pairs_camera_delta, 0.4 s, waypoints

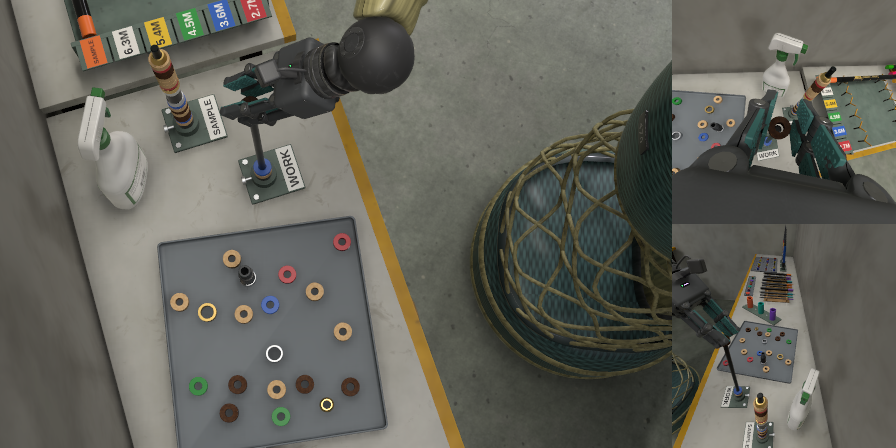R -120 -164 1099, -72 12 68, 8 -97 25, 28. Camera 1371, 2 -24 -97

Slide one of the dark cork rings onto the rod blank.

position x=-6 y=+39 z=+156 rotation rx=+0.0 ry=+0.1 rz=+0.0 grip=-28
